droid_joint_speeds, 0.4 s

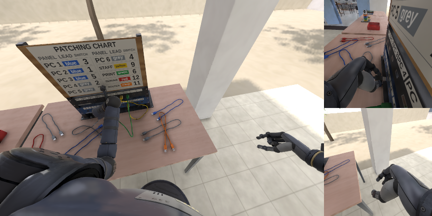R joints -12 41 25 118 73 -69 25, 448 -335 992, 9 64 -77, 99 -14 0, 17, tips 15 25 124, 15 69 126, 6 43 74, -10 40 66, -22 39 60. L joints 10 11 21 99 -41 -96 120, 433 557 885, 43 43 -79, 74 -67 5, 3, tips 10 -32 124, 17 -57 126, 7 -45 63, -11 -43 56, -22 -42 51. Torso joints 754. Base. Head 18 50. Camera 123 24 1461, 61 20 -76, 31 -95 0

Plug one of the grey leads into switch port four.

[0.00, 0.00, 0.00, 0.00, 0.00, 0.00, 0.00, 0.83, 0.000, 0.000, 0.000, 0.000, 0.000, 0.000, 0.000, 0.000, 0.000, 0.000, 0.000, 0.000, 0.000, 0.000, 0.000, 0.07, 0.02, 0.00, -0.09, 0.00, 0.03, 0.02, 1.00, 0.003, 0.000, 0.000, -0.002, -0.003, -0.001, 0.000, 0.000, 0.000, 0.000, 0.000, 0.000, 0.000, 0.000, 0.000, 0.000, 0.000, 0.000, 0.000, 0.00, 0.00]
